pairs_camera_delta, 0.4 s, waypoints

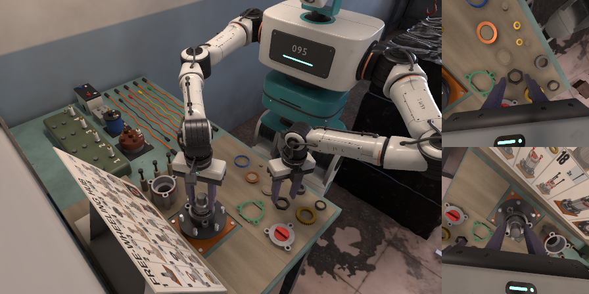R -55 158 832, 0 73 68, -96 -19 21, 47. L 202 160 939, -1 73 68, 96 -19 22, 54. Base. Camera 1602, 1 -73 -68

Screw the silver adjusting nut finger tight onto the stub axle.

R: position x=+0 y=+1 z=+1 rotation rx=-0.2 ry=+24.8 rz=+23.0 grip=-8 | L: position x=+0 y=+0 z=+0 | base forward=+0 left=+0 turn_left=+0.0
